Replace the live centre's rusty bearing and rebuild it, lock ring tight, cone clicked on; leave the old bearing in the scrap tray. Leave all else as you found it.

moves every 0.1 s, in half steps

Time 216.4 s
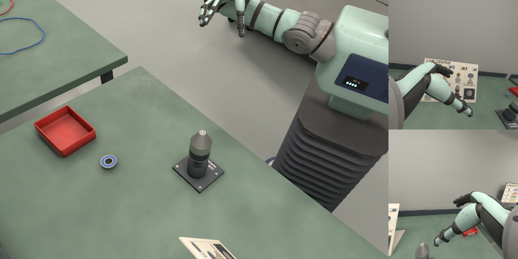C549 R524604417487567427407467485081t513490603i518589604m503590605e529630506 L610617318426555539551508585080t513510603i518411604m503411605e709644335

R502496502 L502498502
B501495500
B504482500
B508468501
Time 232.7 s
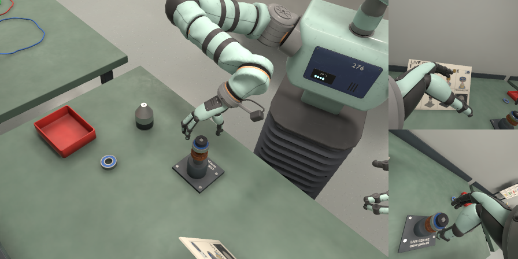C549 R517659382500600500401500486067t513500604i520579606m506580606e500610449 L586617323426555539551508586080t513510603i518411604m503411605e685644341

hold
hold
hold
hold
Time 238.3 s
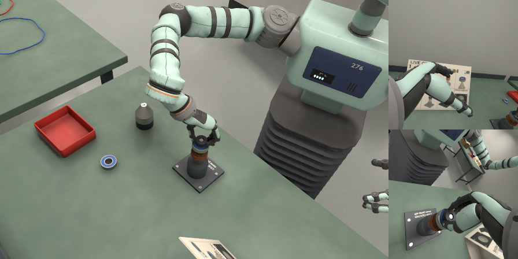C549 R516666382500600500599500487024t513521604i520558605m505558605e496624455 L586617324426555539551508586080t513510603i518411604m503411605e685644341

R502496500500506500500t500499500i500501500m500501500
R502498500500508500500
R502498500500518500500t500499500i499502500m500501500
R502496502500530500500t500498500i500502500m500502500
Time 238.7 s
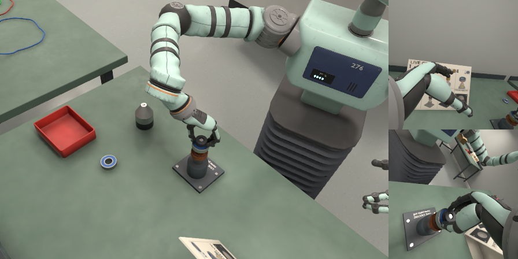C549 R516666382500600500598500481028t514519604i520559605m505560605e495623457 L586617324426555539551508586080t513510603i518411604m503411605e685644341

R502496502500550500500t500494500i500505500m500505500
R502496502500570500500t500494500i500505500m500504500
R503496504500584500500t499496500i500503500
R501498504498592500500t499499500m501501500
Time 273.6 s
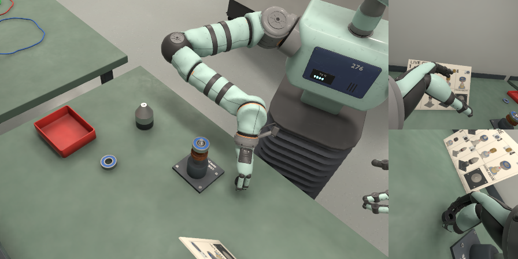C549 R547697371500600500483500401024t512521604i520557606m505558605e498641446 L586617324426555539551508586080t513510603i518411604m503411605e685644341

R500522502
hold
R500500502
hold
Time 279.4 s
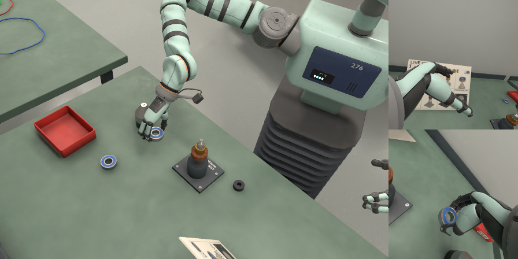C549 R485684399501600500427501431040t512513605i520565605m505565605e498617488 L586617324426555539551508586080t513510603i518411604m503411605e685644341

R498590502
R504572501
R506550501t501524494
R504532501e497512484
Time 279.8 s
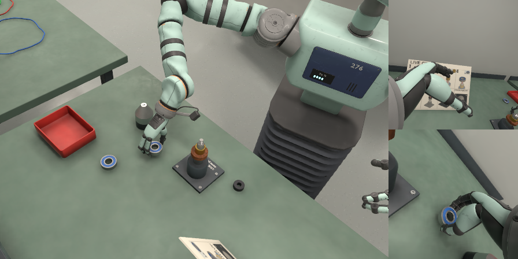C549 R484699400501600500427501431040t512513605i520565605m505565605e496624484 L586617324426555539551508586080t513510603i518411604m503411605e685644341

R504520501e496510487
R504506499t502523495e499508492
hold
hold
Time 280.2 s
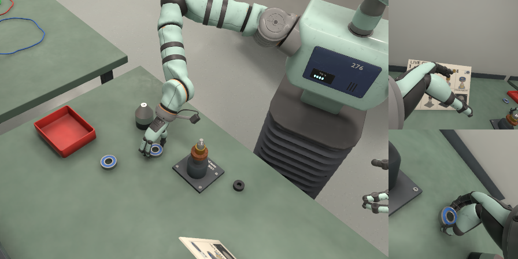C549 R485701399500600500427500431040t512512604i520565605m506565605e495625483 L586617324426555539551508586080t513510603i518411604m503411605e685644341

hold
R502496502
Rt502517497i499491499m500491498
R502498502500498500500t500506500i500497500m500497500
R502496502500496500500t500499500i500501500m500501500
R502496502500496500500t500499500i500501500m500501500
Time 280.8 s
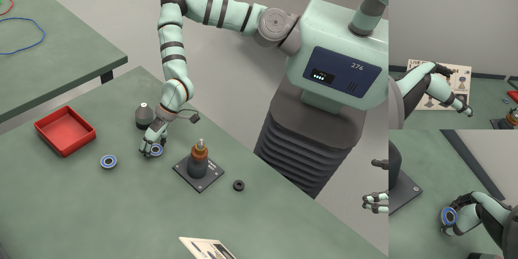C549 R485701399500600500428500431042t512511605i520565605m506565606e495625483 L586617324426555539551508586080t513510603i518411604m503411605e685644341

R502494500500496500500t500499500i500502500m500502500
R502474502500496500500t500498500i500502500m500502500
R504450499500496502500t500495500i500505500m500505500
R517428493500492502500t500494500i500506500m500506500
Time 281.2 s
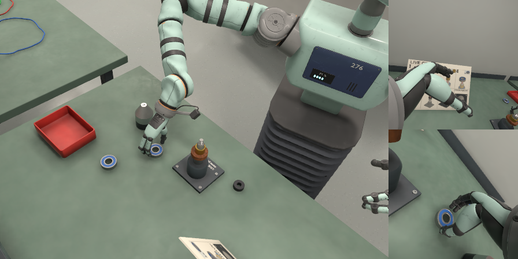C549 R485697399500600500430500428046t512509605i521568605m506568606e496622485 L586617324426555539551508586080t513510603i518411604m503411605e685644341

R532416486500488500500t501496500
R547418477500486498500t501499500
R557424469500486500500
R565428466500486500500
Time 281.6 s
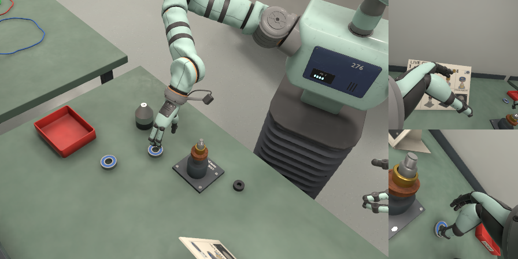C549 R494679394500600500438500421056t513505605i521573605m506573606e497617485 L586617324426555539551508586080t513510603i518411604m503411605e685644341

R567428465500484500500
R567430465500484500500
R567434465500484498500
R563454468500486498500
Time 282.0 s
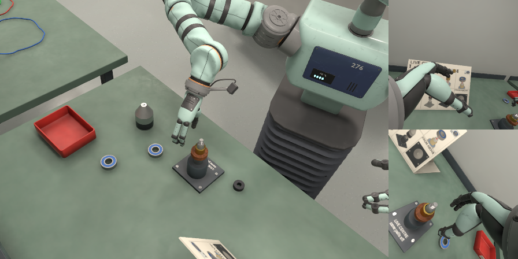C549 R509664386500600500448500415056t513505605i521573605m506573606e496616477 L586617324426555539551508586080t513510603i518411604m503411605e685644341

R556484471500488500500
R534526484500492500500e496512468
R511556496e497518482
R502552502
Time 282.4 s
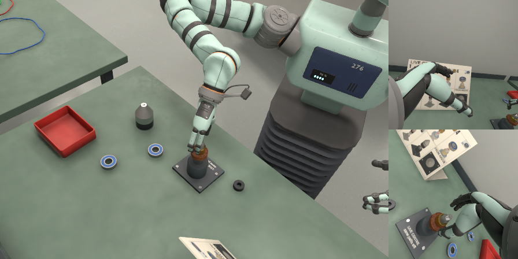C549 R516668382500600500453500412056t513505605i521573605m506573606e495618471 L586617323426555539551508586080t513510603i518411604m503411605e685644341

R501534504
R501516504
hold
hold
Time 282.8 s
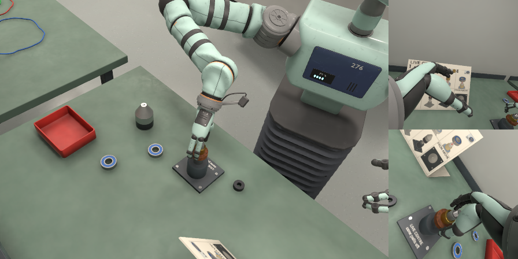C549 R516674382500600500453500412056t513505605i521573605m506573606e495620470 L586617324426555539551508586080t513510603i518411604m503411605e685644341

hold
Rt500502500i499497500m500497500
Rt500508500i499492500m500491500
Rt500511500i500488500m500488500
Rt500511500i500488500m500487500
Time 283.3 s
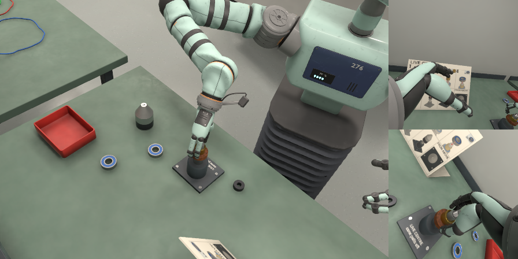C549 R516673382500600500453500412042t513511605i520566606m506565606e495620470 L586617324426555539551508586080t513510603i518411604m503411605e685644341

Rt500510500i500488500m500488500
Rt500510500i500494500m500494500
Rt500504500i500495500m500496500
Rt500503499i500497499m500497498
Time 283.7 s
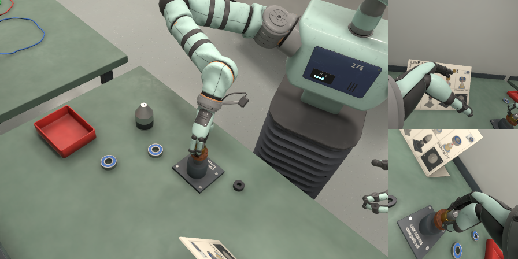C549 R516673382500600500453500412024t513520605i520557606m506556606e495620470 L586617324426555539551508586080t513510603i518411604m503411605e685644341

Rt501510497i499493498m500493497
Rt502518494i498490497m499490496
Rt502520494m499490496
Rt502521494i498489497m499490496
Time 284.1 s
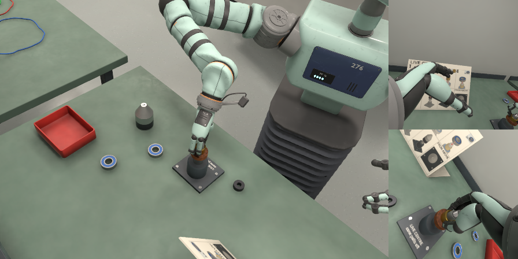C549 R516674382500600500453500412021t513521604i520555605m505554605e495620470 L586617324426555539551508586080t513510603i518411604m503411605e685644341

Rt501520494
hold
hold
R502474502
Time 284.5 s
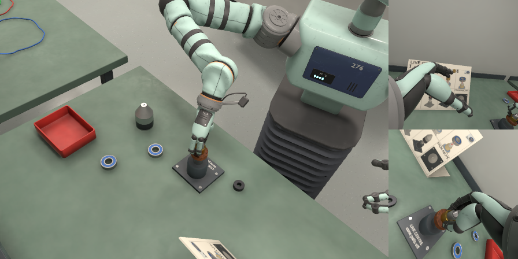C549 R516673382500600500453500412021t513521604i520555606m505554605e495620470 L586617324426555539551508586080t513510603i518411604m503411605e685644341

R502452502
R502436502
R506432499500498500500
R521450484500494500500
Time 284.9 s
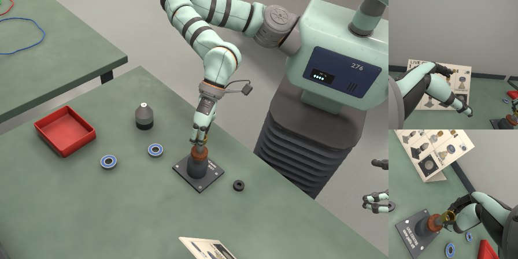C549 R516661382500600500454500411021t513521604i520555606m505554605e496615471 L586617324426555539551508586080t513510603i518411604m503411605e685644341

R540478464500488500500
R556512449500482500500
R563538444500480500500
R564548441498480500500
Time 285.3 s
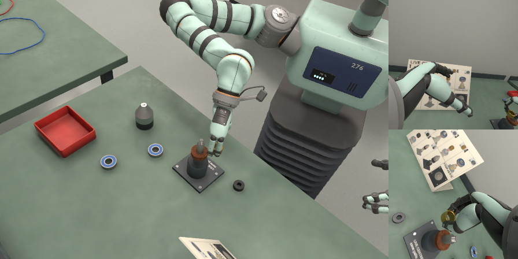C549 R527663372500600501465501407021t513521604i520555606m505554605e496619457 L586617323426555539551508586080t513510603i518411604m503411605e685644341

R567550443498480500500
R567548443498480500500
R567550443498480500500
R565554445498480500500
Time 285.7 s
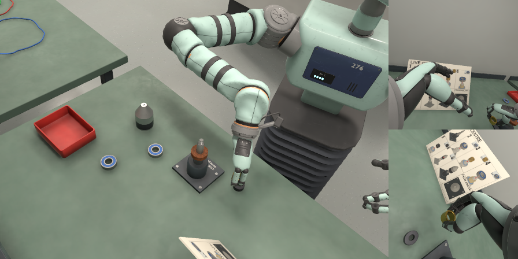C549 R542675358500600501479501402021t513521604i520555606m505554605e500628440 L586617324426555539551508586080t513510603i518411604m503411605e685644341

R560558448498480498500
R542572464498486498500
R523582482498494500500
R509570496
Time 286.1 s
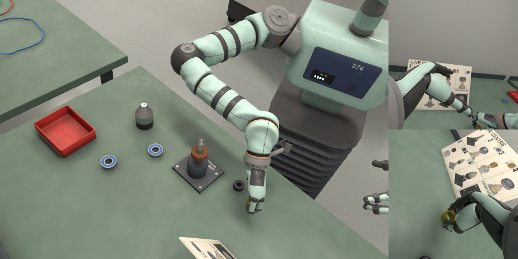C549 R551690349500600501489501401021t513521604i520555606m505554605e506639430 L586617323426555539551508586080t513510603i518411604m503411605e685644341

R503550504498498500500
R501534504
R500522502
R500510502
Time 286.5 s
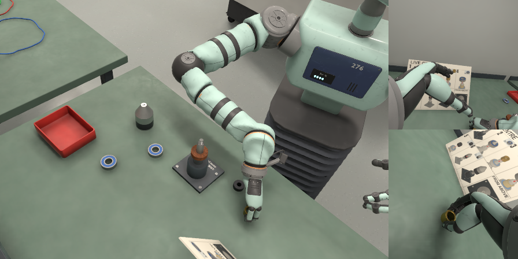C549 R551699349500600500490500400021t513521604i520555606m505554605e506645430 L586617324426555539551508586080t513510603i518411604m503411605e685644341

hold
hold
hold
R500498502500502500500t500510498i499494499m500495499
R500498502500504500500t501500500i500499500m500499500e501494496
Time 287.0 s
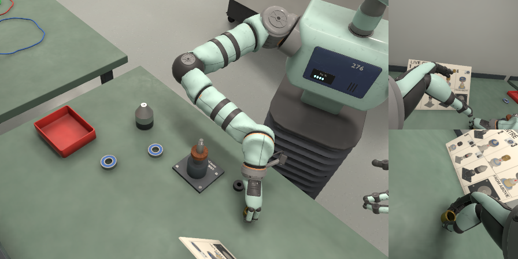C549 R551700349500600500490500401021t513521604i520555606m505554605e507646430 L586617324426555539551508586080t513510603i518411604m503411605e685644341

R500496502500504500500t500499500i500501500m500501500
R500492502500504500500t500499500i500502500m500502500
R501474504500504500500t500499500i500502500m500502500
R497450507500506500500t500498500i500503500m500503500
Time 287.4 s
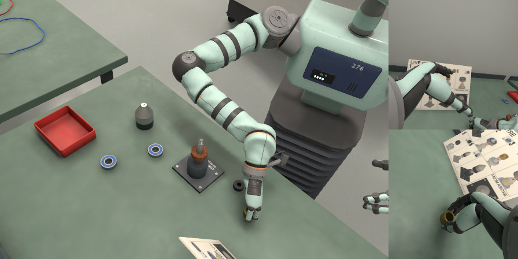C549 R551699349500600500487500401026t513518605i520557606m505556606e506643430 L586617323426555539551508586080t513510603i518411604m503411605e685644341

R485430517500510500500t500493500i500508500m500509500
R471418530500514500500t500488500i500513500m500514500
R455422543500516500500t500487500i500514500m501515500
R443432555500516500500t500492499i500510499
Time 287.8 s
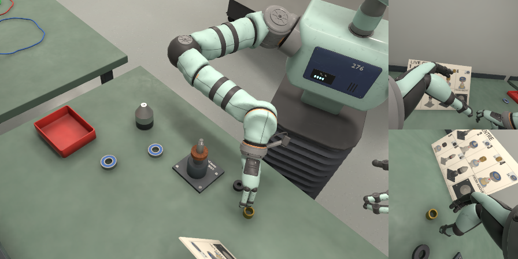C549 R545682355500600499477499403049t513508605i520570606m505570606e502633436 L586617323426554539551508586080t513510603i518411604m503411605e685644341

R438438560502516500500
R438440560502516500500t500499500
R438440560502516500500
R438442560502516500500
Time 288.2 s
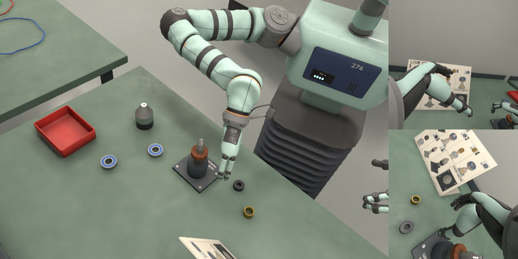C549 R531669368500600500465500406058t513504604i520575605m505574606e496623452 L586617324426555539551508586080t513510603i518411604m503411605e685644341

R438440560500516500500
R439448558500516502500
R450490548502512502500
R465536533502508500500
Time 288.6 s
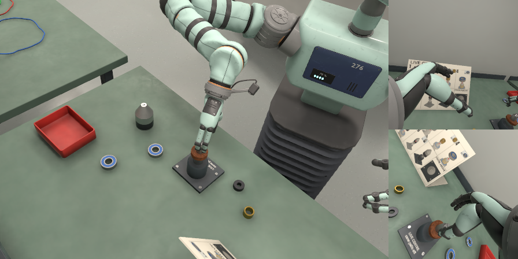C549 R519661380500600499455499411058t513504605i520575605m505574606e495617468 L586617324426555539551508585080t513510603i518411604m503411605e685644341

R483564517502506500500
R495572507
R500556502
R502534502
